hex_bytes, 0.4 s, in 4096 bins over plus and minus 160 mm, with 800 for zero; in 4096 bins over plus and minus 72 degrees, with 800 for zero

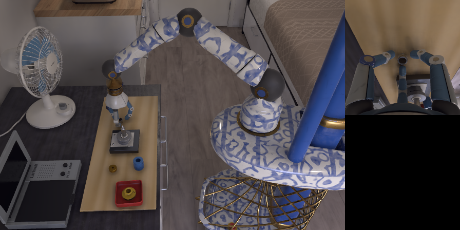R -228 886 914, -1 100 -1, 84 0 -55, 39, tips 0 -28 147, 24 14 146, -24 14 146. Base. Camera 911, -1 69 73, 100 1 0

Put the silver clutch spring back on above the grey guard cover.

800800800800800800CC58008597F37CF7E47FD8347DD800800800800
